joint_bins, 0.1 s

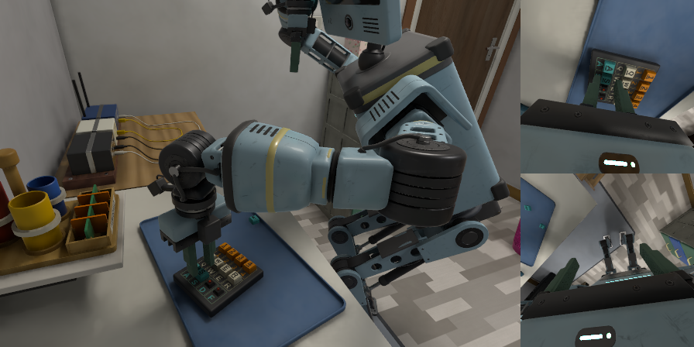R joints 154 2 -65 87 120 -115 98, 364 36 326, 0 0 -100, 0 -100 0, 110. L joints -17 105 50 89 99 -87 -26, 493 539 56, -1 1 -100, -60 -80 0, 25. Torso joints 268. Base. Camera 341 932 467, 11 -87 -48, -99 -14 2

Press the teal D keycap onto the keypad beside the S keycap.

128 128 128 128 128 128 128 255 129 130 128 134 129 128 118 59 128 128 128 128
